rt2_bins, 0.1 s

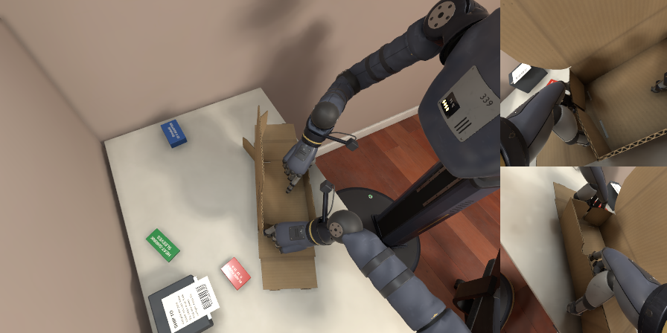R 434 -26 18, -6 -6 -100, 70 71 -8, 68, tips 16 -8 123, 15 106 123, 6 44 74, -10 40 66, -21 39 60. L 506 154 11, -1 -15 -99, -100 5 0, 29, tips 16 -17 107, 16 -77 108, 6 -43 74, -10 -40 66, -21 -39 60. Base. Camera 622 381 776, -4 -52 -85, -100 9 0

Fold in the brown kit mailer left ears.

0 128 128 128 128 128 128 115 128 128 128 128 128 128 128 128 128 128 128 128 128 128 128 127 117 126 133 128 128 179 128 128 128 128 128 128 128 128 128 128 128 128 128 128 128 128 128 128
